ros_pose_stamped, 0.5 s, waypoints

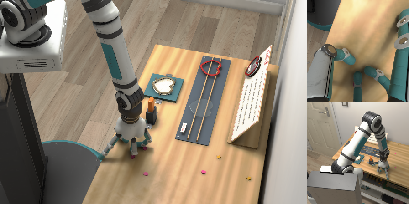R 384 -253 -4, -2 5 -100, 72 -69 -5, 26, tips 0 -21 133, 107 -34 135, 13 17 132, -12 16 132, -111 -36 131. Base. Camera 409 -1326 1273, 4 71 -70, 100 -6 -1
pose: {position: {x: 0.3842, y: -0.2529, z: -0.0042}, orientation: {x: -0.920, y: -0.391, z: 0.000, w: 0.025}}
gripper: {position: 0.0263}
thumb: {thumb_x: 0.0000, thumb_y: -0.0214, thumb_z: 0.1326}
index: {index_x: 0.1066, index_y: -0.0340, index_z: 0.1347}
middle: {middle_x: 0.0130, middle_y: 0.0172, middle_z: 0.1322}
ring: {ring_x: -0.0123, ring_y: 0.0165, ring_z: 0.1321}
little: {little_x: -0.1114, little_y: -0.0362, little_z: 0.1305}
base: {forward: 0.0000, left: 0.0000, turn_left: 0.000}

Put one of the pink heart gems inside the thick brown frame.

pose: {position: {x: 0.3864, y: -0.2557, z: 0.0133}, orientation: {x: -0.881, y: -0.472, z: 0.000, w: 0.007}}
gripper: {position: 0.0269}
thumb: {thumb_x: 0.0000, thumb_y: -0.0216, thumb_z: 0.1322}
index: {index_x: 0.1395, index_y: -0.0314, index_z: 0.0936}
middle: {middle_x: 0.0120, middle_y: 0.0173, middle_z: 0.1329}
ring: {ring_x: -0.0131, ring_y: 0.0171, ring_z: 0.1334}
little: {little_x: -0.1133, little_y: -0.0367, little_z: 0.1286}
base: {forward: 0.0004, left: 0.0001, turn_left: 0.001}
